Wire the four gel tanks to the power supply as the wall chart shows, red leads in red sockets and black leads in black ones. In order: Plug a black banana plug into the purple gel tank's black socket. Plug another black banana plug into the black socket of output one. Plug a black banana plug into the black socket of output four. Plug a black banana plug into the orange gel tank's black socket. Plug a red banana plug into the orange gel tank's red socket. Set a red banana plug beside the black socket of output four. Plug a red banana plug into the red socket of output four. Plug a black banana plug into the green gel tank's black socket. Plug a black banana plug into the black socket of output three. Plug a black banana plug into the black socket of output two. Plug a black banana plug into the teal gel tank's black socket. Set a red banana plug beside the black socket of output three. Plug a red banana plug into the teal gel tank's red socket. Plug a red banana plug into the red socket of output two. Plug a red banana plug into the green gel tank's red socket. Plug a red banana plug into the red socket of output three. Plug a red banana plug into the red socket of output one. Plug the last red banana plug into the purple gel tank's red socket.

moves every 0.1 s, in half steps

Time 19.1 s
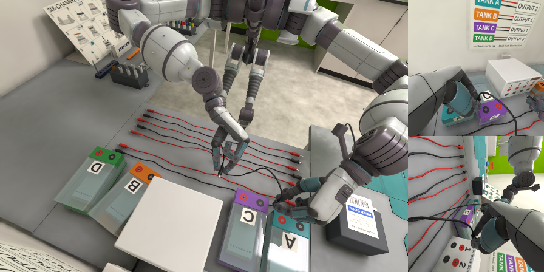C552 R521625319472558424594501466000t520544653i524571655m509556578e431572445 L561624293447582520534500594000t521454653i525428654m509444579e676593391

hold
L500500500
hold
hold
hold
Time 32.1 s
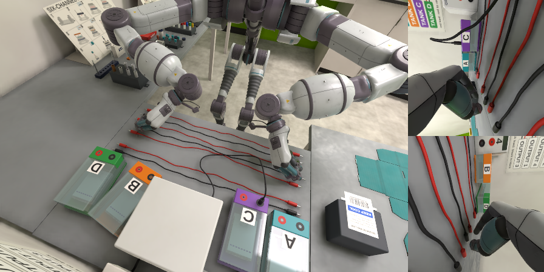C552 R444649381421557523468493406006t521539653i524576654m509554593e413595469 L592648328576558470533506594005t521460653i524423655m508446592e667581385

R501528503e501508498 L502530501
R500520500 L500520500
R500512500 L500514500
R500506500 L500506500
R500504500 L500506500
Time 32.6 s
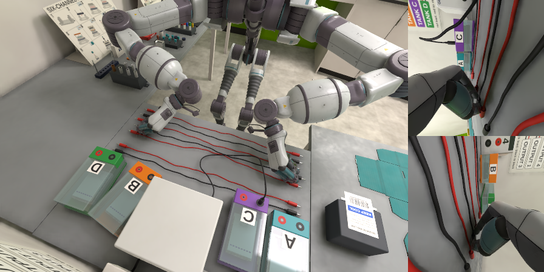C552 R444654381421557522468493405005t521540653i524576654m509554593e413597469 L592653329576558470533507594005t521460653i524424654m508446592e666584385

Li500500501
hold
Rt502500501 Lt500501500
hold
Li500499500
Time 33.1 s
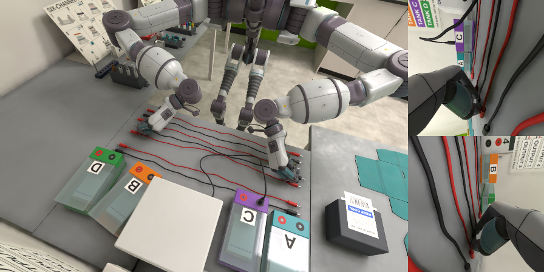C552 R444654381421557522468493405005t520540653i524576654m509554593e413597469 L592653329576558470533507594005t521460653i524424655m508446592e666584385

Rt503500500 L500502500
R498504499 L501492503e502488501
Rt503499500 L501488503t501500500i500499500
L500494504
R500504500t504500500 L500504504
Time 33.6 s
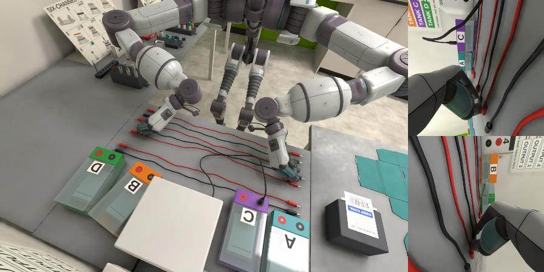C552 R444654381421557523468494405005t520540653i524576654m509554593e413597469 L592652329576558470533506594005t521461653i524423655m508446592e666582385

L501512503
L500514500
Rt505500501
Ri500500501 L500504500
hold
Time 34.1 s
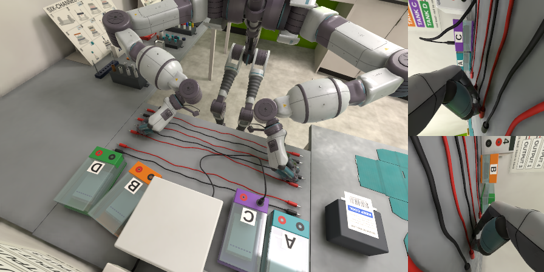C552 R444654381421557523468494405005t520540653i524577655m509554593e413597469 L592653330576558470533506594005t520460653i524423655m508446593e666583385

Rt506499500
hold
R498504499501500498500i500500499 Lt502501501i500501500
R498502499503500497500t506499500 L501500498
R501500498505500498500t506499500 Lt502502501
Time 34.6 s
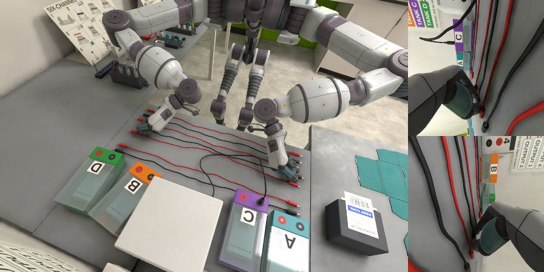C552 R444654381421557523468495405005t521540653i524576655m509554593e413597469 L592653330576558470533506594004t520460653i524423655m508446592e666583385

R501500498 L500500500t502502500
hold
Rt504500501
hold
hold
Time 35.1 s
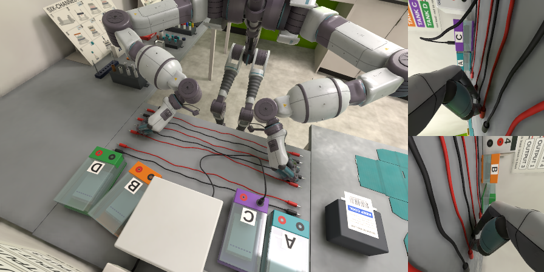C552 R444654381421557524468497405006t523539653i524576654m509554593e414596469 L592653330576558470533506594005t521461653i524424655m508446592e666583385

hold
Rt503500500
Rt500504500i500499501 Lt500497500i500504500
Rt499506500i500497501 Lt500495500i501506500
Ri501495500 Lt500495500i501506500
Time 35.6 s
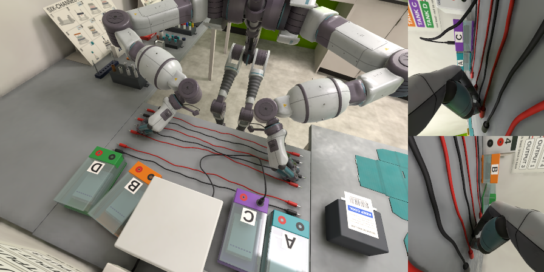C552 R444654381421557524468497405003t522542654i524576655m509554593e414597469 L592653330576558470533506594002t521459653i524427655m508446592e666583385

Rt500506500i501493500 Lt500495500i501506500
Rt500501499i501496499 Lt501497499i501505498
Rt500507497i501492497m500500499 Lt501490497i502511496m501500497
Rt501514495i502486495m500499496 Lt502487495i502514494m501500496
Rt502516495i503485495 Lt501492497i501508497m500500496
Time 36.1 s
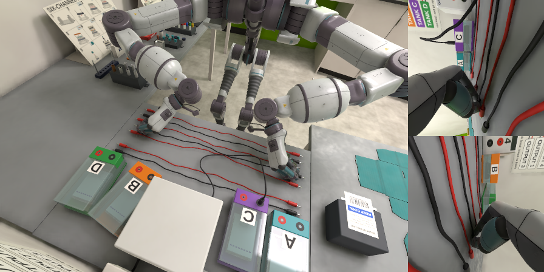C552 R444654381421557524468496405000t521545653i524572655m509554591e413597469 L592653330576558470533506594000t521456653i524430655m509446590e666583385

Rt503516495i503484494m500500496 Lm500500496
Rt503517494i503482493m500500496 Lm500500496
Rt503518494i503481493m500500496 Lm500500496
Rt503516495i503484494m500500496
Rt503517494i503483494m500500496 Lm500500496
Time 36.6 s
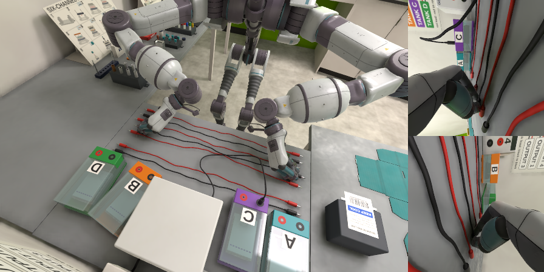C552 R444654381421557524468496405000t521546653i524572655m509554584e413597469 L592653330576558470533506594000t521457653i524430655m509446584e666583385

Rt503518494i503482494m500500496 L500502500
Ri503482493m500500496 L500504500m500500496
Rm500501497 L500506500t502491498m500499497
Rt503515495i503484494 Lt502489497i502510496
Rt503510497i502489497m500502499 Lt502487497i502512496m500499499
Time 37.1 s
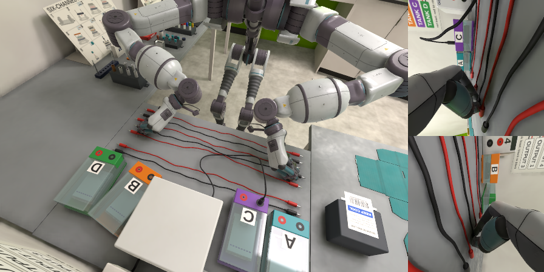C552 R444654381421557524468496405000t521546653i524572655m509555579e413597469 L592653330576558470533507594000t521456653i524430655m509445579e666583385

Rt502508497i501491497 Lt503486496i503515495
Rt502510497i501489497 Lt503485495i503516494
Rt502510497i501490497 Lt503483494i503518493
Rt502509497i501491497
Rt503511497i502489496
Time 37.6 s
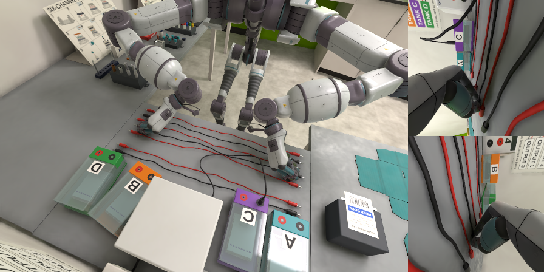C552 R444654381421557524468496405000t521545653i524572655m509556579e413597469 L592653330576558470533507594000t521455653i524430655m509444578e666584385

Rt502508498i501492498
L501502498
R501496498 L500498500
R501490498t503511497i502490496 L498492499
R503484499t502509498i501492497 L497486501t503488497i502513496
